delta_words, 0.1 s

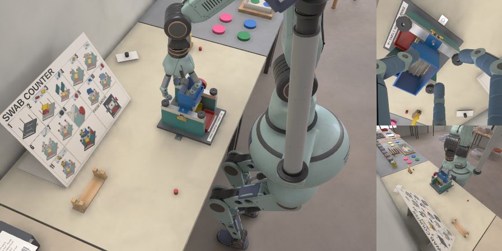R -13 821 829, 1 100 -2, -95 2 30, 62, tips 0 -39 147, 33 19 146, -34 20 147. Base. Camera 1013, 2 77 64, 100 -2 0

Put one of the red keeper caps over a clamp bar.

R left 14 down 18 near 56 tipnear 1 ccw 8 tipleft 3 close 21t500512500i490494500m511494500 B500500500
